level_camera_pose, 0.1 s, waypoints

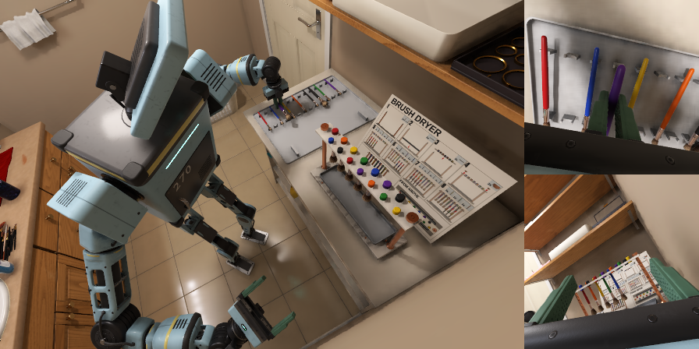R -104 684 75, 77 -45 45, 61 31 -73, 99. L -87 848 957, 1 100 -1, 91 0 41, 11. Base. Camera 906, -17 82 54, 98 20 0
R474671269577455545561531427099 L478712489501600499591500541011 B500500500

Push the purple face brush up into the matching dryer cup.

R474671269577454545561530427100 L483711475506599491596497527000
